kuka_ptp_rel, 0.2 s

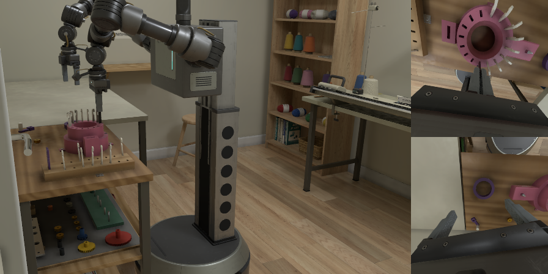R joints 130 44 -126 119 -71 21 146, 458 -329 220, 0 0 -100, -24 97 0, 110. L joints 113 -1 -108 111 -65 15 19, 417 2 155, 0 0 -100, -3 -100 0, 3. Torso joints 682. Base. Camera 807 1631 531, -45 -85 -29, -88 47 2

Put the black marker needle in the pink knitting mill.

R: PTP_REL {A1 0.03, A2 0.04, A3 0.01, A4 0.09, A5 0.00, A6 -0.02, A7 0.05}
L: PTP_REL {A1 -1.44, A2 -0.38, A3 -0.85, A4 -0.21, A5 0.32, A6 -1.59, A7 -0.08}
L: GRIP(0.0)
